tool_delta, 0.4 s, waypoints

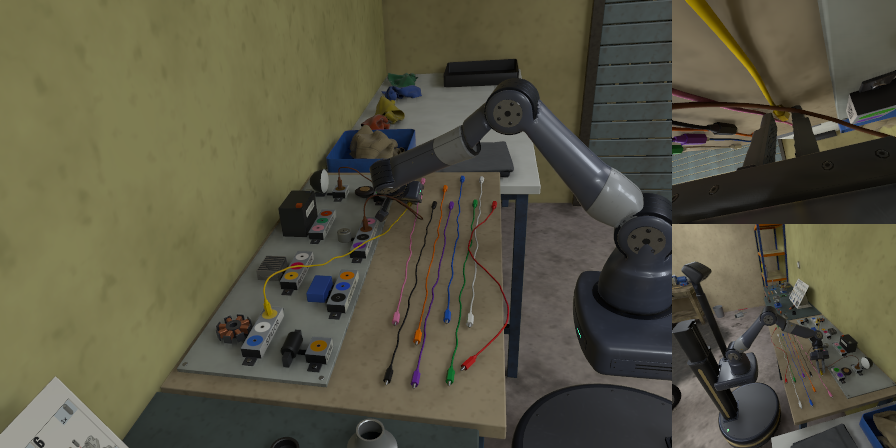R 134 667 1374, 32 65 70, -91 -1 42, 19. Base. Camera 684, -5 46 88, 99 11 0

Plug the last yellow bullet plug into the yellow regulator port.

R501500501500500500481 B500500500
